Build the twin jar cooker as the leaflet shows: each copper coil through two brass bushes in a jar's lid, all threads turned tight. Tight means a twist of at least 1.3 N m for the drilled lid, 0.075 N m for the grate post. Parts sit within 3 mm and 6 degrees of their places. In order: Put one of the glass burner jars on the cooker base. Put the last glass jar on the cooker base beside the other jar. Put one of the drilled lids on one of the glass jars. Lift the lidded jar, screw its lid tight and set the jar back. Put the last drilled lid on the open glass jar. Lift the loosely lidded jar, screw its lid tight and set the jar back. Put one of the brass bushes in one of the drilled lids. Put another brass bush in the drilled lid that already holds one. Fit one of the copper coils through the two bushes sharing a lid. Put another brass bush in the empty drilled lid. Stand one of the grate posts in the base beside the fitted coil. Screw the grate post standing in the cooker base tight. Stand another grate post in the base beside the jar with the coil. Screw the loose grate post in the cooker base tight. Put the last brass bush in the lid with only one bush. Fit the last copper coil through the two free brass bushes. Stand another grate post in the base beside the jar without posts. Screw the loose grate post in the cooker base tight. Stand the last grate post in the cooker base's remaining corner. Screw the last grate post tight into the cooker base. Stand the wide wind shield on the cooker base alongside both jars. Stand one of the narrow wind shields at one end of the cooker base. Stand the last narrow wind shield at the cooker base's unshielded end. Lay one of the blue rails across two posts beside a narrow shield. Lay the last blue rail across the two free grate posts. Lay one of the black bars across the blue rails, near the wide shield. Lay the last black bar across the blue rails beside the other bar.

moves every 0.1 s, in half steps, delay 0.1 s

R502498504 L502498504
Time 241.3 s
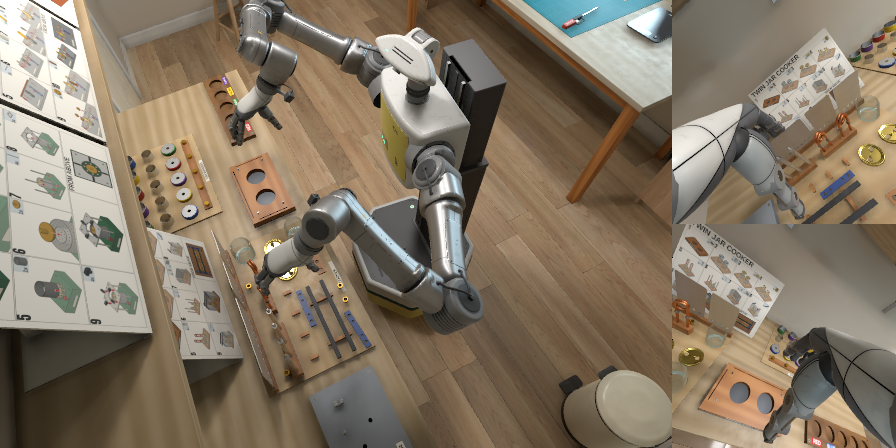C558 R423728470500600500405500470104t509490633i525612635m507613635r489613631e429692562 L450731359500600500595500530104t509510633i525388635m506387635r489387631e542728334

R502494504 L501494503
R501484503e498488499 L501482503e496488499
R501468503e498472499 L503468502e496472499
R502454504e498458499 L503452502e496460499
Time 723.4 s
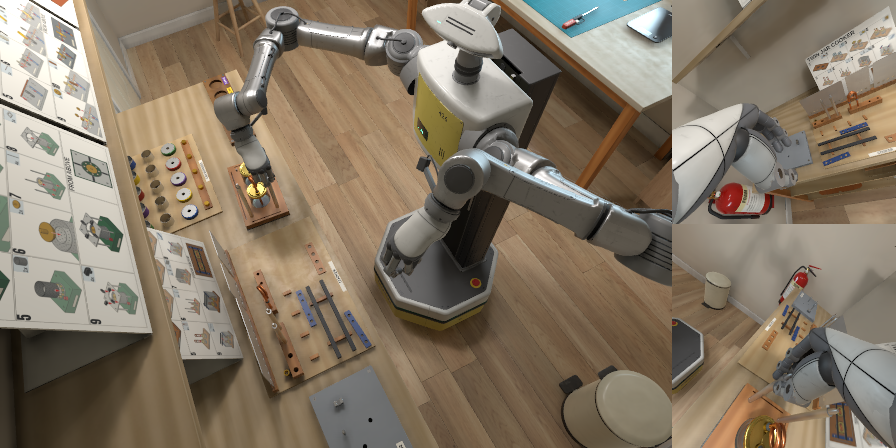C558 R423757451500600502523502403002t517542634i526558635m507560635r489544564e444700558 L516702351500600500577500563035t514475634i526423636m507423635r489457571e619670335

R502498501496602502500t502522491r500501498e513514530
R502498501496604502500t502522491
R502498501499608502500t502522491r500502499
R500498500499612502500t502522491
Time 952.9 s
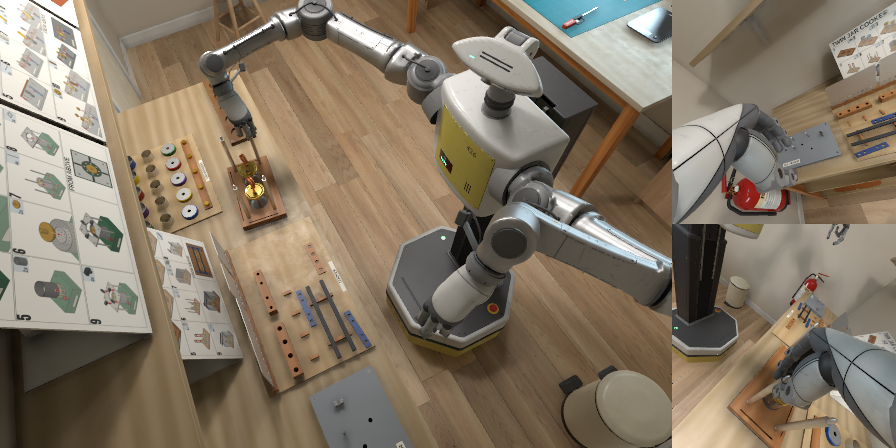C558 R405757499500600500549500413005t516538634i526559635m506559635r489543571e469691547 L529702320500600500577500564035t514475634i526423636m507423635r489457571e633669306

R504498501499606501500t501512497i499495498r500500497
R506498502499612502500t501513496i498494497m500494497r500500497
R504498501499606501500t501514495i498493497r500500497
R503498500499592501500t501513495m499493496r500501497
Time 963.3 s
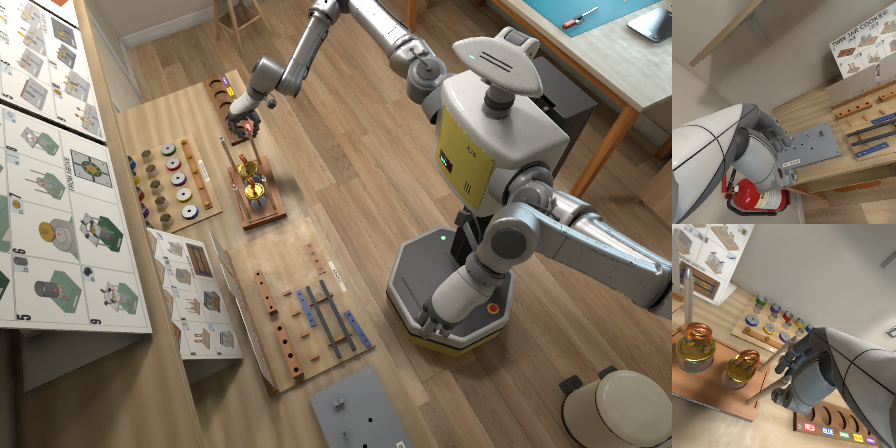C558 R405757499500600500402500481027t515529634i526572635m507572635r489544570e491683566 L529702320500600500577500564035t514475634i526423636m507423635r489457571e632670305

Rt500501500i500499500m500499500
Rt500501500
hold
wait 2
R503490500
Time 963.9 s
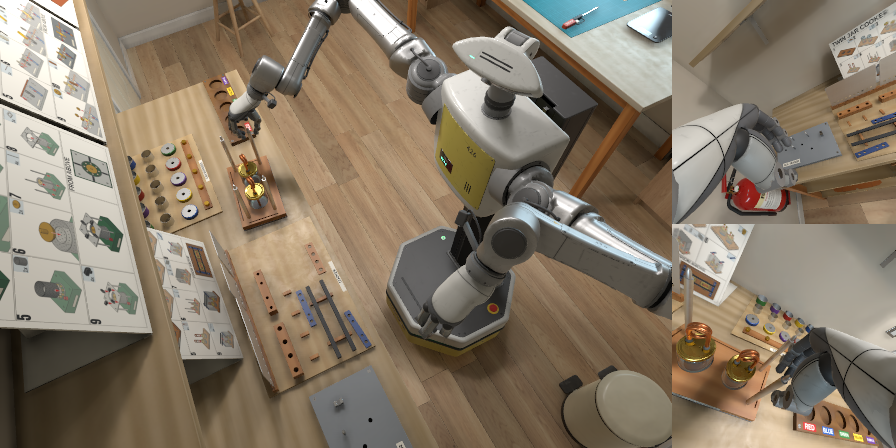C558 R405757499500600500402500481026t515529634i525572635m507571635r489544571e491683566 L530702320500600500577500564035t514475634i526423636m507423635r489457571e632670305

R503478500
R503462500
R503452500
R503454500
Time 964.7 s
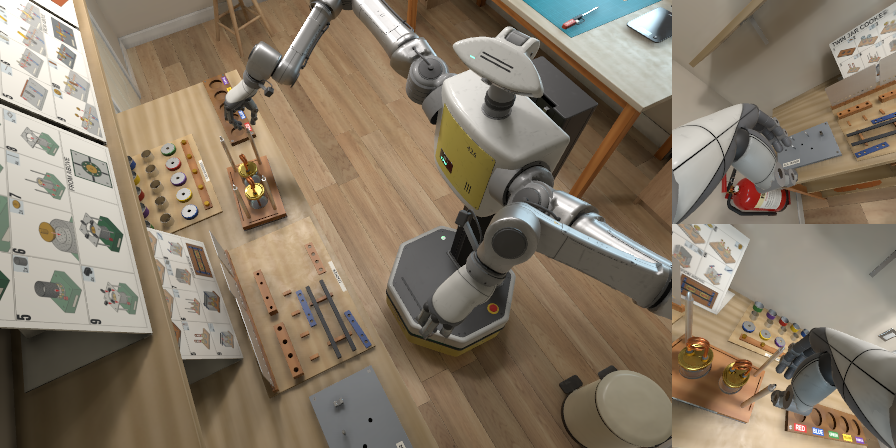C558 R405746499500600500402500481026t515529634i525572635m507571635r489544571e493681567 L530702320500600500577500564035t514475634i526423636m507423635r489457571e632670305

hold
R504494480t500503500i500497500m500497500
R508488454499498501500i500498500m500498500
R511480424500496503500t501510498i500495499m500495498r500500498
R511476406499496504500t500501500i500499500m500499500r500499500
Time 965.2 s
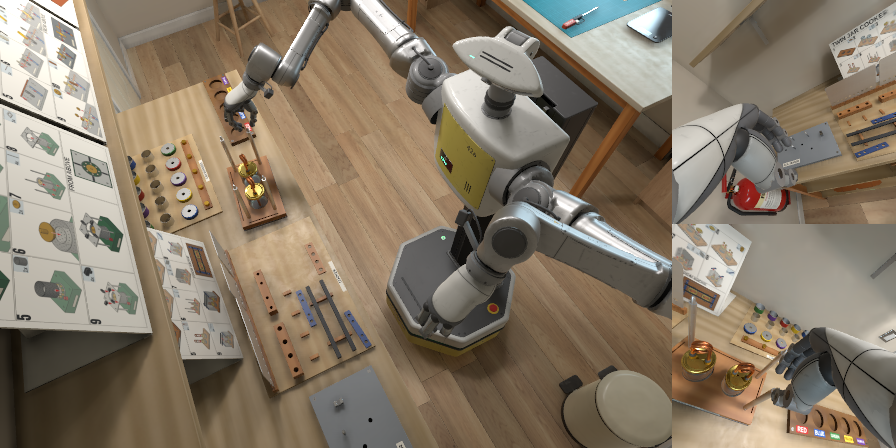C558 R405745495499600500402499481022t515531634i525570635m507569635r489544571e491681565 L530702320500600500577500564035t514475634i526423636m507423635r489457571e633670305

R512476393499496504500t500503499i500498499m500498499r500500499
R513478389499494504500t499497501i500501500m500502501r500500501
R513480389499494504500e440496441
R514484390498496506500e441494434
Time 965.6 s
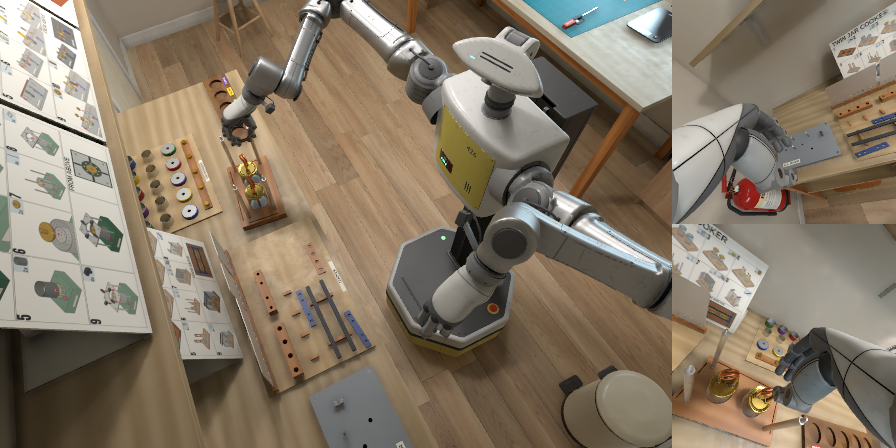C558 R408740471496600499403496477018t516534634i525568635m507568635r489543571e478681554 L530702320500600500577500564035t514475634i526423636m507423635r489457571e633670305

R514490390498496506500
R514494390499496504500
R513494386499494504500
R514496387498494506500
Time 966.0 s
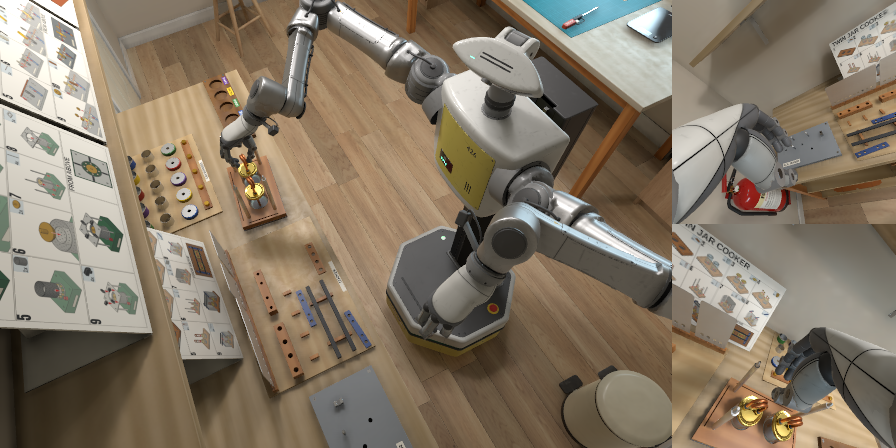C558 R410738451493600499403493475020t516533634i525568635m507569635r489543571e469681543 L530702320500600500577500564035t514475634i526423636m507423635r489457571e633670305

R514498387498494506500e451504411
R513500391498496506500e455506406
R514498390498496506500e460504403
R514498390498496506500
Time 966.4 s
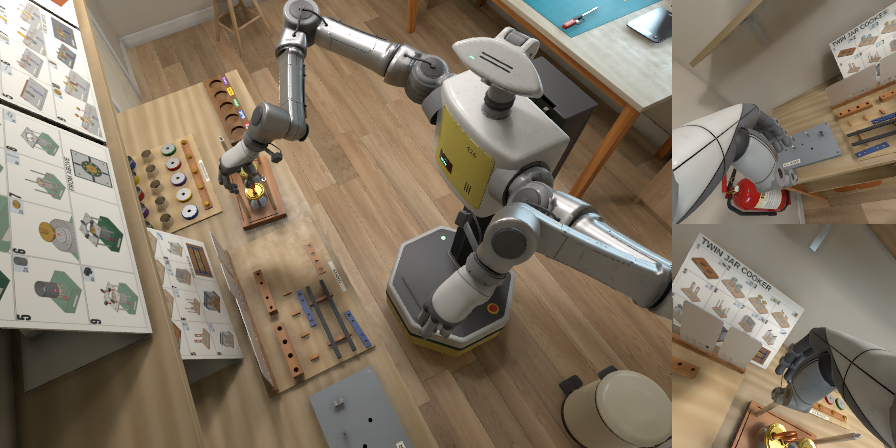C558 R412738425490599497405489471020t516533634i525568635m507569635r489543571e457682520 L530702320500600500577500564035t514475634i526423636m507423635r489457571e633670305

R513498389498494506500
R513498391498494506500
R513498391498496506500e482506399
R513498391498496506500e488506396
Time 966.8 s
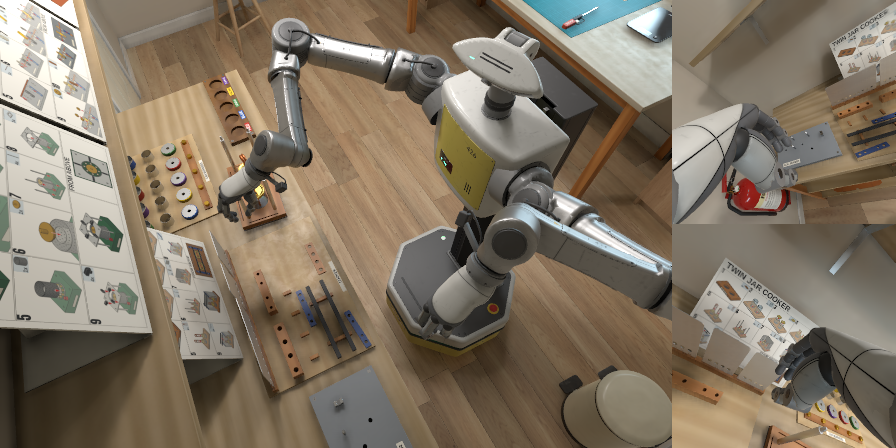C558 R414738405487599496406486468020t516533634i525568635m507569635r489543571e452684505 L530702320500600500577500564035t514475634i526423636m507423635r489457571e633670305

R513498391496496507500e494510396
R513500391496494507500e499512395
R513504391498494506500
R512508393498496506500
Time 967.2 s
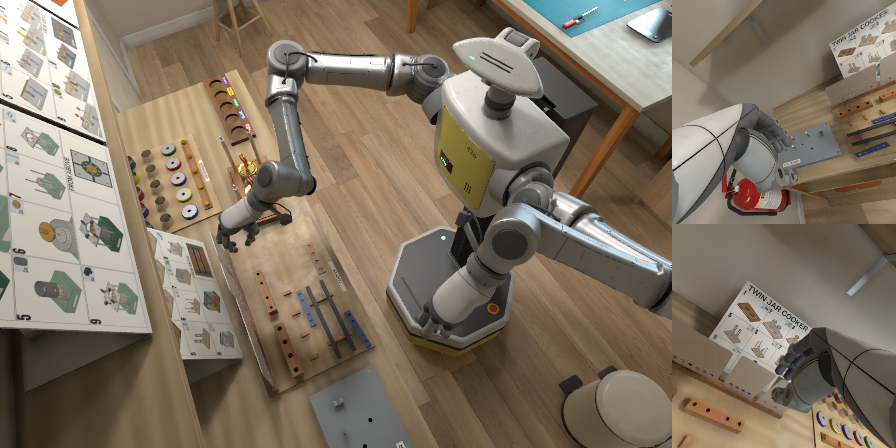C558 R416738378483598494408482465020t516533634i525568635m507569635r489543571e451685478 L530702319500600500577500564035t514475634i526423636m507423635r489457571e633669305

R512516393496496504500
R512522393495494506500e521526398
R511528397496494507500
R511532400496496507500
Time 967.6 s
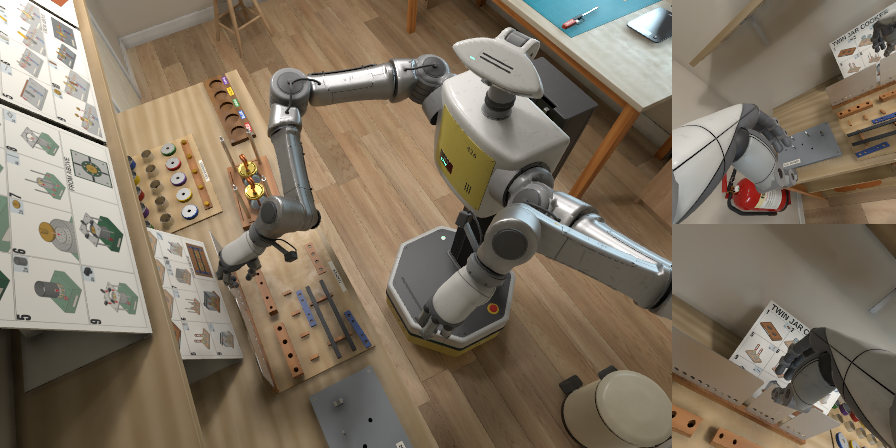C558 R418742358481598493409480463020t516533634i525568635m507569635r489543571e454689462 L530702319500600500577500564035t514475634i526423636m507423635r489457571e633670305

R512536404496496504500
R510534413496496504500
R507526434496496504500
R504518456e528520450
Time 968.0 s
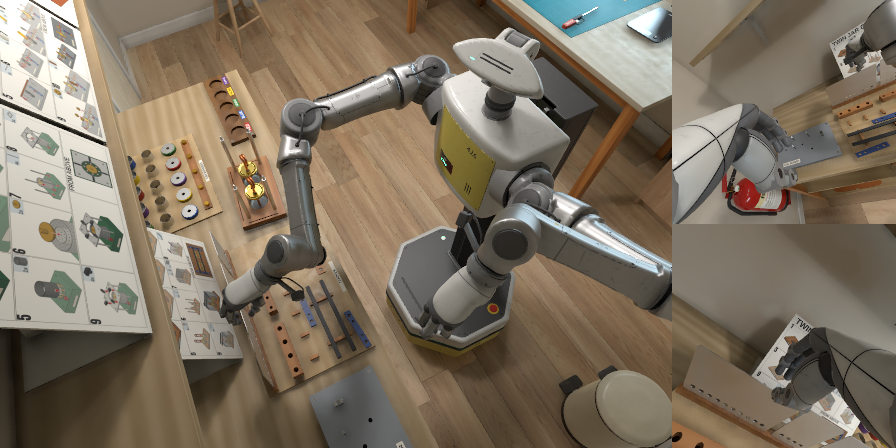C558 R421749336478597491411476460020t516533634i525568635m507569635r489543571e462698440 L530702319500600500577500564035t514475634i526423636m507423635r489457571e633670305

R502508480e517510472
R500500497497500503500
hold
hold
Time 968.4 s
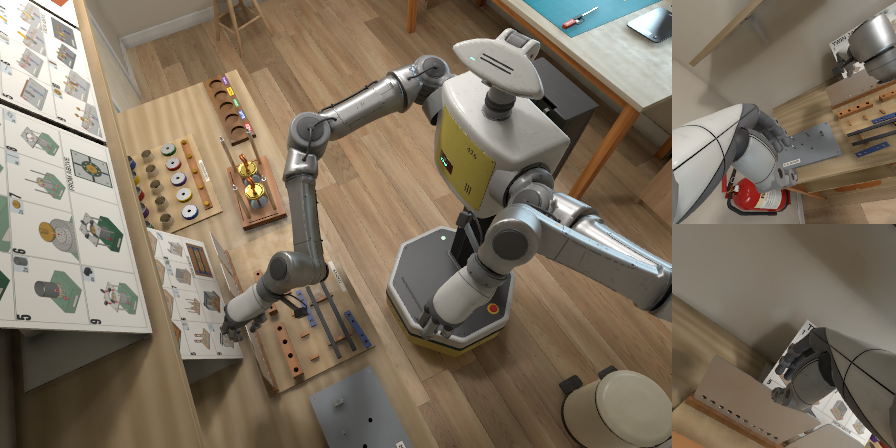C558 R421751331477597490412475460020t516533634i525568635m507569635r489543571e464699437 L530702319500600500577500564035t514475634i526423636m507423635r489457571e632670305

hold
hold
hold
R500496506
R499496507
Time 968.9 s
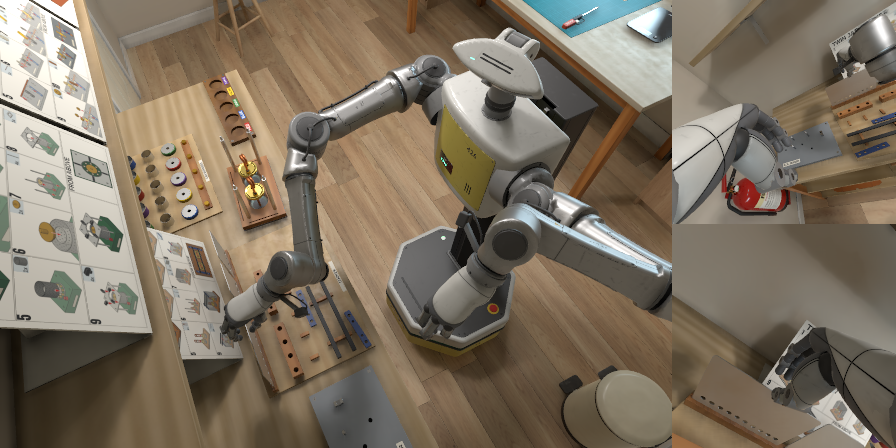C558 R421751331477597490412474460020t516533634i525568635m507569635r489543571e464699437 L530702319500600500577500564035t514475634i526423636m507423635r489457571e633670305

hold
hold
hold
R507510504499502501500
R512524505498502506500
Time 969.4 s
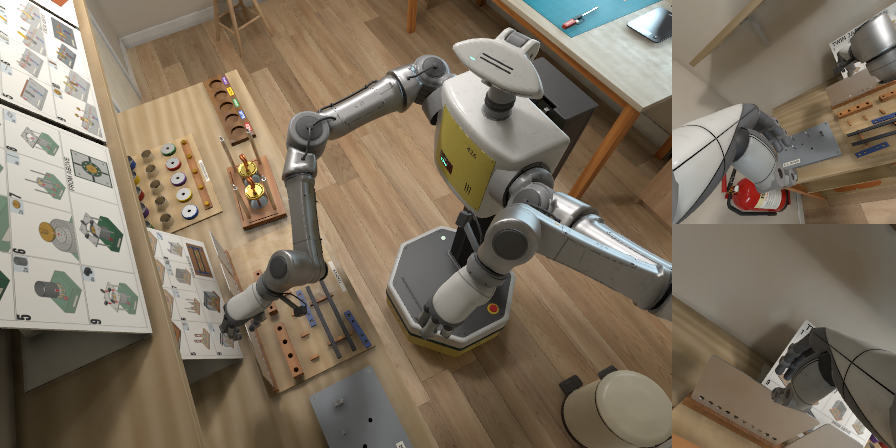C558 R421751332477597490412474460020t516533634i525568635m507569635r489543571e464699437 L530702319500600500577500564035t514475634i526423636m507423635r489457571e633670305

R509534505
R502534504
R500532503
R503528503
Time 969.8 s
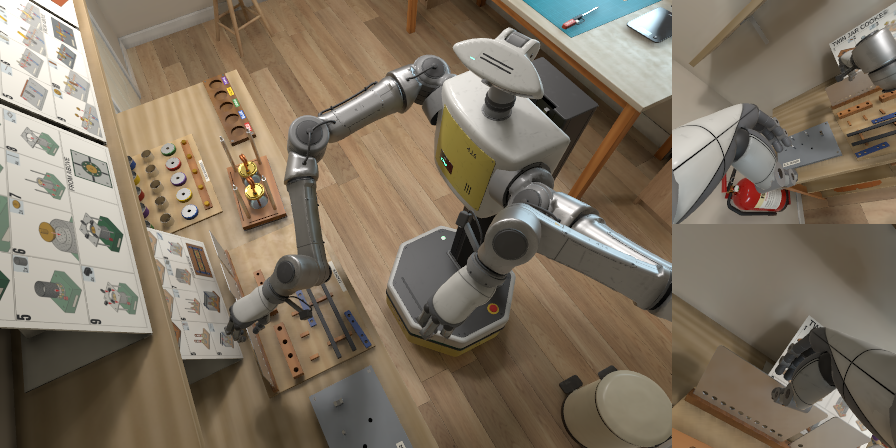C558 R422757332474596489412472461020t516533634i525568635m507569635r489543571e464703437 L530702319500600500577500564035t514475634i526423636m507423635r489457571e633670305

R503516503
hold
hold
hold
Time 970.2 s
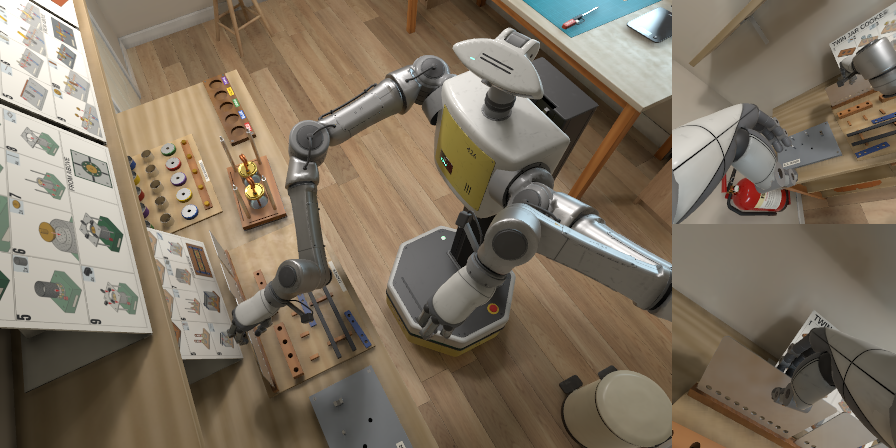C558 R422761332474596489412472461020t516533634i525568635m507569635r489543571e464706437 L530702320500600500577500564035t514475634i526423636m507423635r489457571e633670305

Rt501503500i500498500m500496500
Rt501505500i500497500m500495500
Ri500497500m500495500
Rt501504500i500497500m500495500
Rt501504500i500497500m500495500
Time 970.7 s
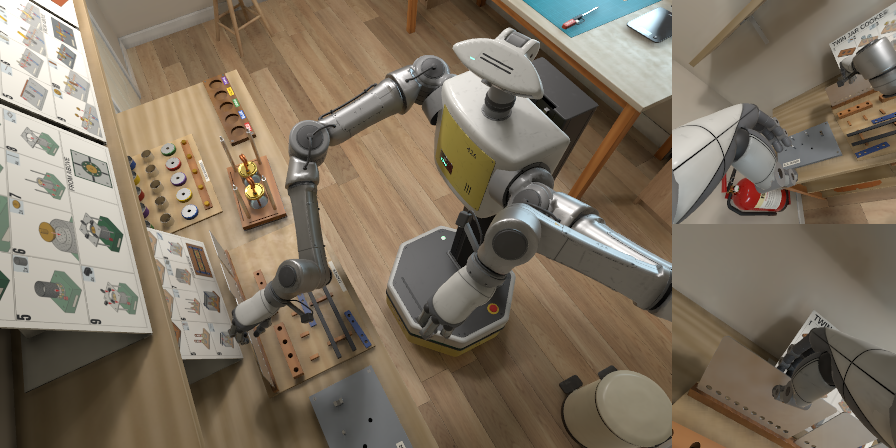C558 R422761332474596489412472461011t516537634i525565635m507564635r489543571e464706437 L530702319500600500577500564035t514475634i526423636m507423635r489457571e633670305

Ri500496501m500495500
Rt501503500i500496500m500494499
Rt501503500i500495500m500495500
Rt501504501i500494500m500499500
